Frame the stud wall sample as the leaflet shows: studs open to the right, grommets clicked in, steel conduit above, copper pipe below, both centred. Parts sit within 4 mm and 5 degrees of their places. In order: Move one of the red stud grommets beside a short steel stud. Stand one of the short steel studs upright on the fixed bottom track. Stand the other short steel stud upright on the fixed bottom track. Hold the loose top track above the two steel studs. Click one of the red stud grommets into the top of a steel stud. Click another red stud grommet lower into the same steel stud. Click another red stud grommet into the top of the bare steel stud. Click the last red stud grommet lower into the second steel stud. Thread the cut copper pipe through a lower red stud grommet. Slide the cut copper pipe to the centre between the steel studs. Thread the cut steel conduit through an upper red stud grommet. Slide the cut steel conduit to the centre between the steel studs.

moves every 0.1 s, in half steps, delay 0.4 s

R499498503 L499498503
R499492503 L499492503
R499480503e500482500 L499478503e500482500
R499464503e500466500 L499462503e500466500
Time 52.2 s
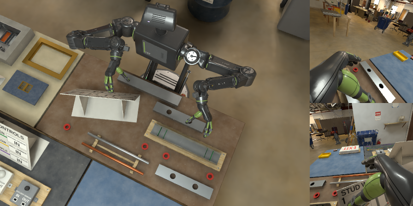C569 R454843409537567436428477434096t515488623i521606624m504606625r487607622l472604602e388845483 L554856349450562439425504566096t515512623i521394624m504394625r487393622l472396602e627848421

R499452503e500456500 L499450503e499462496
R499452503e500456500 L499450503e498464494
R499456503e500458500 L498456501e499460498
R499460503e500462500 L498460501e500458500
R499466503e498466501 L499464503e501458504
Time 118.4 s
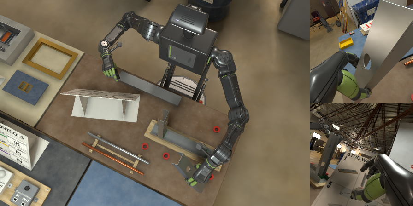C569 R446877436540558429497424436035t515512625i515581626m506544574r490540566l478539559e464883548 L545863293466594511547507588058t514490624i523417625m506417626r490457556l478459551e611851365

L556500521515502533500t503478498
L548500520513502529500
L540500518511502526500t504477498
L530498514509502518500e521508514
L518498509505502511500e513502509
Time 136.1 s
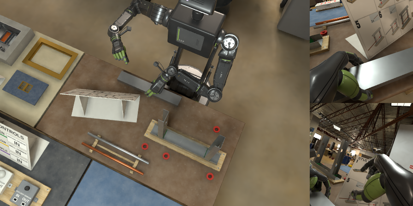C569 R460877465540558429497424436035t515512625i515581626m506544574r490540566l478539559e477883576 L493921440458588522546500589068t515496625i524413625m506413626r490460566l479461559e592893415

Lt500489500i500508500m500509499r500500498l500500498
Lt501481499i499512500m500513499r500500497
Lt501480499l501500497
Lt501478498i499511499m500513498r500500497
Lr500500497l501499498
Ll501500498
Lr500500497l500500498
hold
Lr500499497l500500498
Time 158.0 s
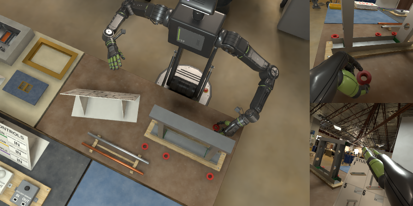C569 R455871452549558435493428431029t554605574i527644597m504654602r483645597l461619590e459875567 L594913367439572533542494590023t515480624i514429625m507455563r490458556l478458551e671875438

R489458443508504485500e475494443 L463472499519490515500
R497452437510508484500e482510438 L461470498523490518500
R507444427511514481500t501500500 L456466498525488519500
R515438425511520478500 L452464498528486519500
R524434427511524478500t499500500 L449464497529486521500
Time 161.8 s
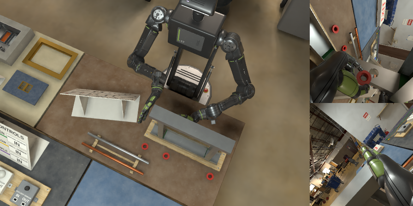C569 R506839364545500411411500455030t556604574i527644597m504654602r483645597l461621588e473884468 L527868364406467510532429563023t514480624i514429625m507455563r490457556l478458551e639891419

R508498498 L483492489504502503500
R510498497 L482490487
R513498498 L484490486
R513496498 L486490489
R509498500 L490494494500500500500
R505498502 L492494497
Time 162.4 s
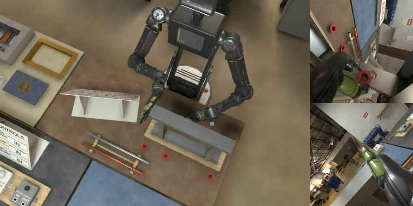C569 R508839363545500411411500455030t556604574i527644597m504654602r483645597l461621588e474884467 L524867362407465511534429561023t514480624i514429625m507455563r490457556l478458551e634891416

R504498503 L493496499
L493494499
L491492500
L492492502t503488498i502512498
L494492501
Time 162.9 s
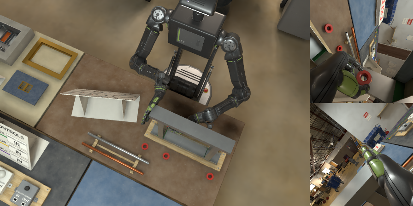C569 R510839362545500411411500455030t556604574i527644597m504654602r483645597l461621588e476884466 L522866359407464511534429561023t514480624i514429625m507455563r490457556l478458551e631890414

L494492501
L494494501
L496494500501498502500e498496496
L496494502502496504500
L497496504503492505500
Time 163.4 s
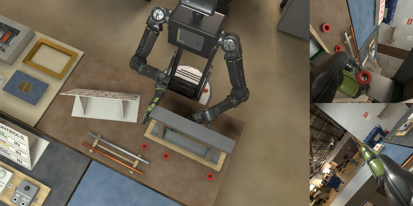C569 R510839362545500411411500455030t556604574i527644597m504654602r483645597l461621588e476884466 L520865358407465511534429561023t515480624i515429625m507455563r490457556l478458551e629890413

L496498505505488511500
L496500509506486512500t500487498
L495502512506486512500
L497502511504488512500
L497502511502492508500
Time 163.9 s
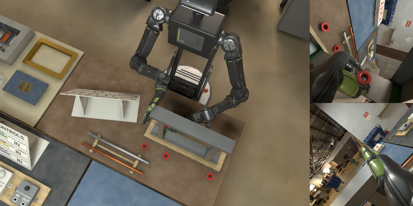C569 R510839362545500411411500455030t556604574i527644597m504654602r483645597l461621588e476884466 L519864358408461506534429561023t515480624i515429625m507455563r490457556l478458551e628891414

L497500508502496504500
L496498505
hold
hold
L499498503
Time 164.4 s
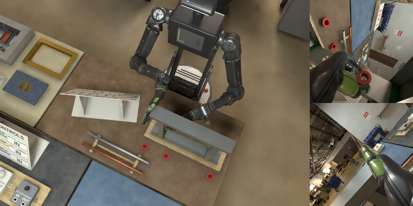C569 R510839362545500411411500455030t556604574i527644597m504654602r483645597l461621588e476884466 L518865359412453495534429562023t514480624i515429625m507455563r490457556l478458551e625898421

L501498502t501491498i501509498
Lt500497500i500503500
Lt500501500i500499500
Lt500503500i500497500
Lt500505500i500495500
Lt501507500i500492500m500501505r500501502l501502503
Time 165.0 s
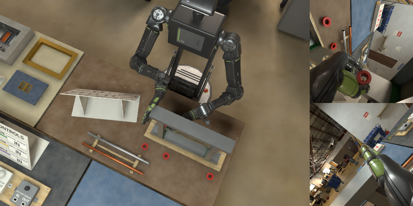C569 R510839362545500411411500455030t556604574i527644597m504654602r483645597l461621588e476884466 L518865359412453494534429561023t514480624i515429625m507455563r490457556l478458551e624898421

Lt501504500i500494500m500502507r500502506l500501503
Lm500502508r500501504l500501504
Lt500501500i500498500m500500506l500501502
L502498504t500501500m500499505r500500502l501502504
L505498502
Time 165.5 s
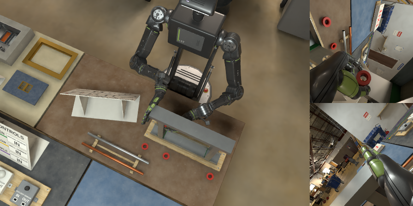C569 R510839362545500411411500455030t556604574i527644597m504654602r483645597l461621588e476884466 L518865359412453494534429561031t514485624i515423626m507456564r490457557l478458552e625898421

L510498497
L513498495r500500502l501500502
L511496495r500500502
L504496495r500500502
Lr500500502
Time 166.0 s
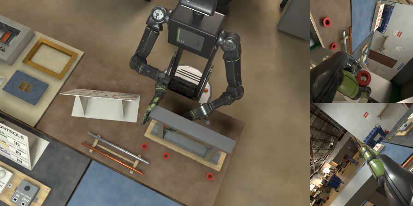C569 R510839362545500411411500455030t556604574i527644597m504654602r483645597l461621588e476884466 L519865359412453494534429561035t515488624i515419626m507457574r490459562l478461558e625898421

L499496503
Lr500501501
hold
Lt500495500i500505500
hold
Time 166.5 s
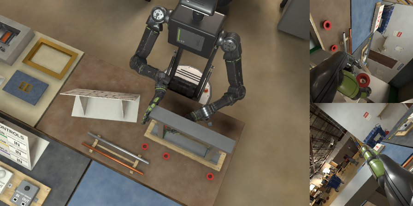C569 R510839362545500411411500455030t556604574i527644597m504654602r483645597l461621588e476884466 L521865357412453494534429561036t515488624i515419626m507456574r490459565l479461560e627897420

Li500505500
Lt500496500i500506500
Lt500496500i500506500
Lt500496500i500506500
Lt500496500i500506500
Lt500496500i500506500
Lt500496500i500506500
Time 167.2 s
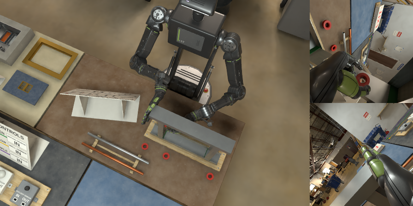C569 R510839362545500411411500455030t556604574i527644597m504654602r483645597l461621588e476884466 L521865357412453494534429561028t515483624i515424626m507456574r490460566l479461560e627897420

Lt500495500i500507500
Lt500495500i500507500
Lt500495500i501507500
Lt500495500i501507500
Lt500495500i501507500
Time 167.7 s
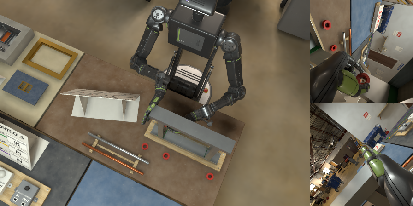C569 R510839362545500411411500455030t556604574i527644597m504654602r483645597l461621588e476884466 L521865357412453494534429561017t515477624i515434626m507456574r490460566l479461560e627897420

Lt500495500i501507500
Lt500495500i501506499
Lt500495500
Lt500494500
Lt500494500
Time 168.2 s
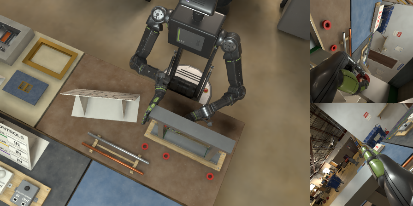C569 R510839362545500411411500455030t556604574i527644597m504654602r483645597l461621588e476884466 L521865357412453494534429561004t515469625i516445626m507456574r490460566l479461560e627897420

Lt500494500
L497498504t500494499
R501498502 L492498506t500496499i500501500
L485498510
R503498501 L483496511t500496498i500503499m500500499r500500499l500500499
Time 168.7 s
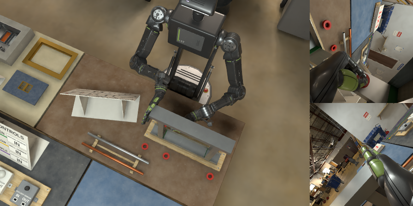C569 R510839362545500411411500455030t556604574i527644597m504654602r483645597l461621588e476884466 L521865357412453494534429561000t515464625i517451625m507456574r490460566l479461560e627897420

L487496509t501495498i501505498m500500497r500500497l500499498
R504496500 L487496509t501488496i502511496
R509496500 L484496513t503473487i505526486m500500497r500500497l500500498
R511498499500500500500 L480496514t505460476i508539474m500500497r500500497l501500498
R513498498 L477496516t505459475i508539472m500500497l501499498
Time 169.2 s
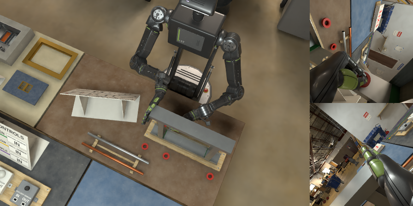C569 R511839362545500411411500455030t556604574i527644597m504654602r483645597l461621588e477884466 L518865358412453494534429562000t515461625i517450625m507456574r490460566l479461559e624898420

R514498497 L475496517500502500500m500500497r500500497l501499498
R517496498 L473494518m500500497l500500498
R519496497e510492488 L472494519m500500497r500499497l500500498
L472494521m500500497l500500498
R519498497 L472494521m500500497r500499498l500499498
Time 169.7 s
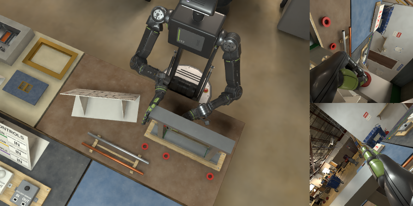C569 R511839361545500411411500455030t556604574i527644597m504654602r483645597l461621588e477884466 L517865359412452493534429562000t516459624i518452625m507456569r490460561l479460556e623899421

Lm500499498r500499498l500499498
R515498499 L478494518m500499498
R513498500 L485492514r500499499l500499499
R507498501 L492492511r500499499l500499499
R504498503 L498492505
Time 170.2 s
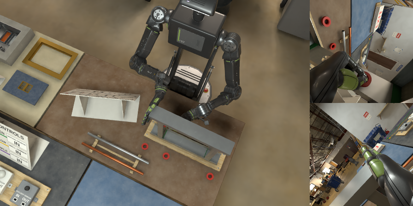C569 R511839361545500411411500455030t556604574i527644597m504654602r483645597l461621588e476883466 L517865359413452492534429562000t517459624i518452625m507456564r490459558l478460553e622900422

R500498504 L507494501r499499499
R498498505 L514494497e521486489
L522500500i509539472
L527506509
L528512519
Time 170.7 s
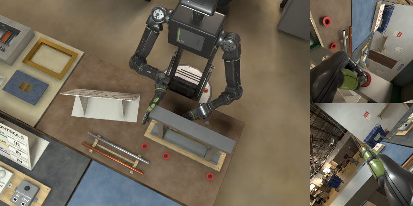C569 R510839362546500411411500454030t556604574i527644597m504654602r483645597l461621588e476884466 L518865359412452494535429561000t514458624i517452625m507455563r490458556l478458551e624898421

L525514528
L514510520
hold
Lt509466479i508535475m500499499r500499499l500500499
L499498503t507501501i500495503m500499498r500499498l500499498
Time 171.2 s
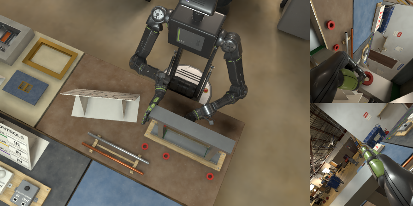C569 R510839362545500411411500455030t556604574i527644597m504654602r483645597l461621588e476884466 L524867361412452494534429561000t510456623i517452625m507455563r489457556l478458551e630897422

Lt507499500i500494505m500499498r500499498
L502498504t506504502i500487510
L512504505496502497500t504513504i503483509m500501501r500501501l500501501
L520512503495502494500t498533508i500461513m500504507r500502504l501502504
L512520494488504486500t502549509i502449511m500503508r500503508l502504510
